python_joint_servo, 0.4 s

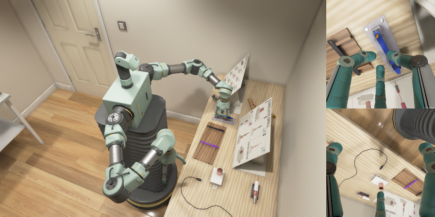R joints 100 67 -82 133 -119 124 114, 343 -302 1067, 0 0 -100, 0 100 0, 142, tips 0 -82 147, 71 41 147, -71 41 147. L joints 75 43 -85 83 -132 100 96, 553 293 868, 0 0 -100, 6 100 0, 24, tips 0 22 147, 15 -10 146, -18 -11 146. Torso joints 394. Base. Camera 560 -822 2101, -26 63 -73, 95 30 -8
right.servo_j([1.738, 1.174, -1.430, 2.320, -2.074, 2.162, 1.992])
right.gripper.move(0.142)
right.move_thumb(0.000, -0.082, 0.147)
right.move_index(0.071, 0.041, 0.147)
right.move_middle(-0.071, 0.041, 0.147)
left.servo_j([1.303, 0.752, -1.483, 1.441, -2.295, 1.744, 1.668])
left.gripper.move(0.024)
left.move_thumb(0.000, 0.022, 0.147)
left.move_index(0.015, -0.010, 0.146)
left.move_middle(-0.018, -0.011, 0.146)
torso.move(0.394)
base.move(0.000, 0.000, 0.000)

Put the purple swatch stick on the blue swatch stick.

left.servo_j([1.315, 0.628, -1.490, 1.604, -2.360, 1.823, 1.885])
left.gripper.move(0.027)
left.move_thumb(0.000, 0.021, 0.147)
left.move_index(0.018, -0.011, 0.147)
left.move_middle(-0.019, -0.011, 0.147)
